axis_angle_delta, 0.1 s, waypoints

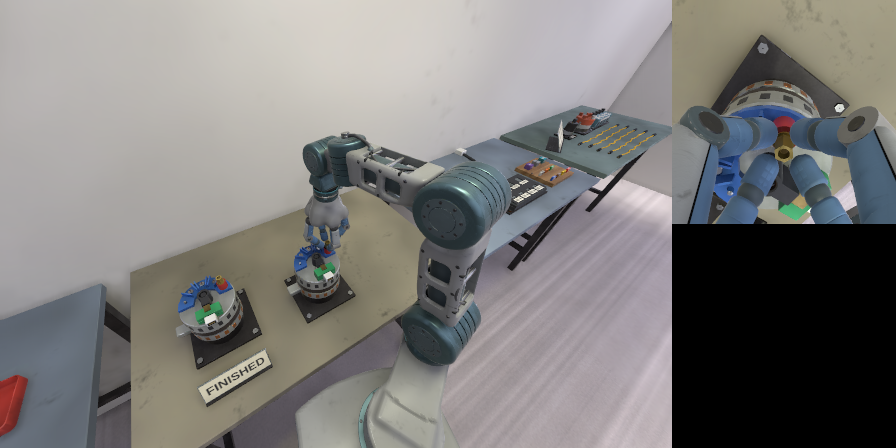R 482 30 187, 0 0 -100, -99 -14 0, 21, tips 0 -20 157, 20 0 157, 0 20 157, -19 0 157. Base. Camera 20 140 692, 70 -21 -68, -28 -96 0

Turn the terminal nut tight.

position: 0.0 0.0 0.0; rotation: -0.02 0.08 -1.00 0.4; gripper: 2.1; thumb: 0.0 0.1 0.0; index: -0.1 0.0 -0.1; middle: 0.0 -0.1 0.0; ring: 0.0 0.0 0.0
base: 0.0 0.0 0.0
